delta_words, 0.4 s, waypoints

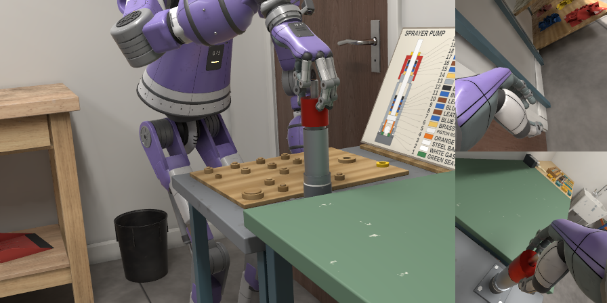R 139 152 1023, -1 100 0, 46 0 -89, 47, tips 13 15 124, 24 77 125, 6 77 125, -10 42 56. L 271 687 1701, 0 100 0, -61 0 79, 34, tips 15 -22 124, 21 -72 125, 4 -71 126, -12 -72 122. Base. Camera 1121, -2 22 97, 100 7 0

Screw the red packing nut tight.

R left 1 near 1 ccw 50 close 1t501501500i500500500m500500500r500498509 L right 0 open 1t500500500i500501500m500500500r500500500 B500500500
